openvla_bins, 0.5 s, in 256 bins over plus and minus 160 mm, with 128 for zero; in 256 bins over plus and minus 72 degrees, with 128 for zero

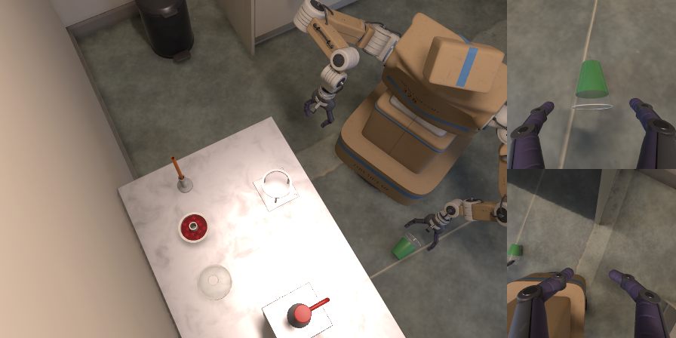R 235 -189 1642, -13 50 86, -75 -61 24, 53, tips 0 -35 146, 0 35 147. L 736 303 1942, -37 61 71, -63 -72 29, 117, tips 0 67 146, 0 -66 147. Base. Camera 2038, 0 -37 -93

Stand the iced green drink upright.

128 128 128 128 128 128 108 128 128 128 128 128 128 123 147 164 128 128 128 234 128 128 128 128 128 128 128 128 128
